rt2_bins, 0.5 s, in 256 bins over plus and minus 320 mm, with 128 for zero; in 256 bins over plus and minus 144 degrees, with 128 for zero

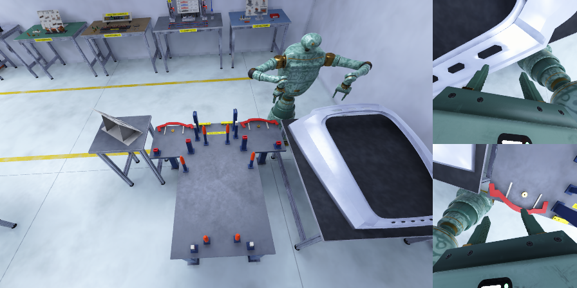R 400 -287 345, 0 -2 -100, 56 -83 2, 66. L 401 282 345, 0 0 -100, -57 -82 0, 67. Base. Camera 1739 -829 1481, -60 -2 -80, 2 100 -4

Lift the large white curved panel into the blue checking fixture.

0 128 128 128 128 128 128 102 128 128 128 128 128 128 100 131 139 128
